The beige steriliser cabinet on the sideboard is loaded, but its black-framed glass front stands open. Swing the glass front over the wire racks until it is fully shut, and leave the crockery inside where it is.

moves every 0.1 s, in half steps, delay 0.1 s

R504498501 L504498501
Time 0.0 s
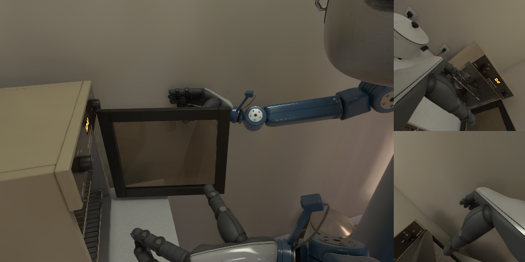C531 R484599456407502464464480591136t521485675i530648677m506649678r482650673l460647646e657583450 L491598332441512580579486560136t521515675i530352677m506351678r482350673l460353646e541516225

R521496502503498497500 L505498495
R550492503510496492500 L510498488
R579488507518494488500 L519498473
R598486509523490483500 L528498459
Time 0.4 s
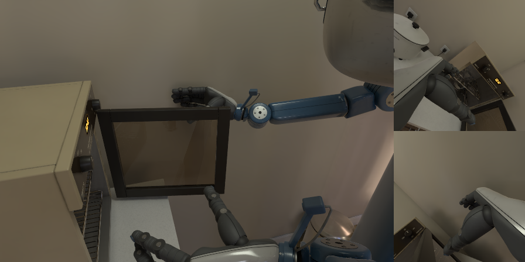C531 R489599456408508463462477590136t521485675i530648677m506649678r482650673l460647646e662582450 L492598331441512580579485560136t521515675i530352677m506351678r482350673l460353646e540515225

R606484509524488480500 L531498446
R605484510526486480500 L532498442
R595486504528486479500 L530498442
R586488500528484478500 L529498445
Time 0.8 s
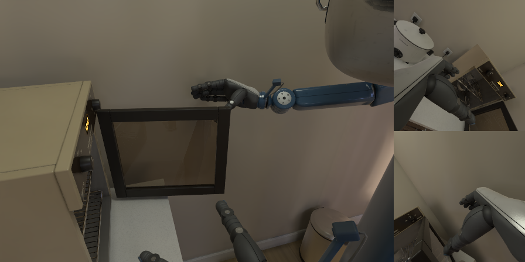C531 R510597458414528458451468581136t521484675i530648677m506649678r482650673l460647646e682572452 L498598319441512580579486560136t521515675i530352677m506351678r482350673l460353646e539509223

R576492490528484478500 L523500454
R566496482528484478500 L517500468
R553500472528484478500 L511498483
R544500468528484479500
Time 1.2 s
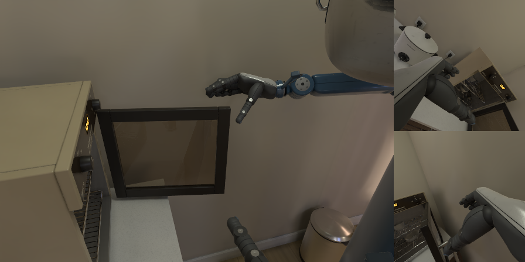C531 R526597455425551458437462568136t521484675i530649677m506649678r482650673l460647646e697562450 L502598311441512580579486560136t521515675i530352677m506351678r482350673l460353646e537504222

R535502462528484479500
R529504455528482479500
R522506452526482480500
R514506450527482482500
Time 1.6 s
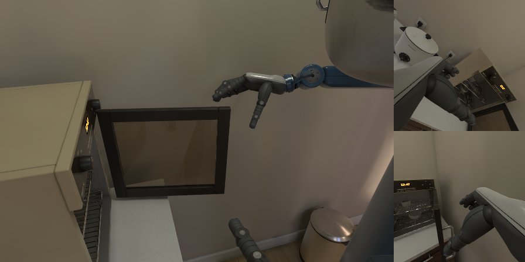C531 R533599446439569462424461552136t521484675i530649677m506649678r482650673l460647646e702559441 L502598310441512580579486560136t521515675i530352677m506351678r482350673l460353646e537504222

R508506451525482484500
R504506452523482485500
R500506455522484487500
R497506458520486489500
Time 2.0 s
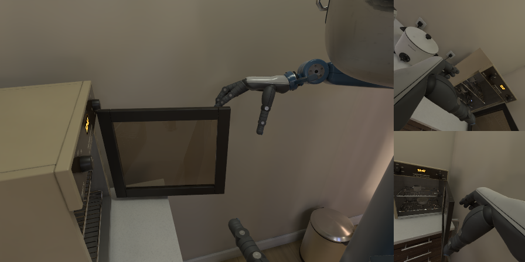C531 R535601436452582469414462535136t521484675i530649677m506649678r482650673l460647646e701560434 L502598310441512580579486560136t521515675i530352677m506351678r482350673l460353646e537504222

R495504458517488492500
R491502457513488495500
R489502449511486495500e481514490
R488502437512486497500e481516506
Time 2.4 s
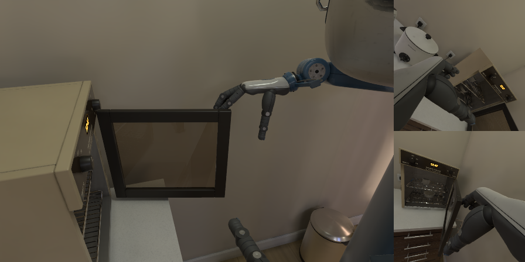C531 R534603427458588476410463523136t521484675i530649677m506649678r482650673l460647646e697562428 L502598310441512580579486560136t521515675i530352677m506351678r482350673l460353646e537504222

R488502425510484500500e480516502
R485502415508482500500e477518499
R481500412505482503500e470522513
R478502411505482503500e466524514
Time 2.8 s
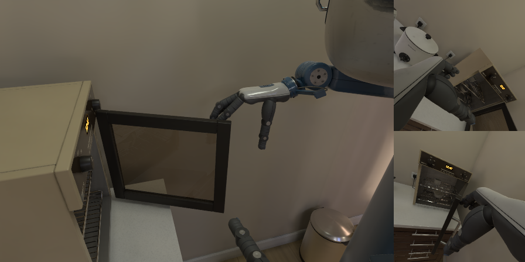C531 R531603412462590478408463510136t521484675i530649677m506649678r482650673l460647646e693565427 L502598310441512580579486560136t521515675i530352677m506351678r482350673l460353646e537504222

R474502409503482503500e461524498
R470502410503482505500e457524483
R464500410501482506500e450526478
R458502411501484506500
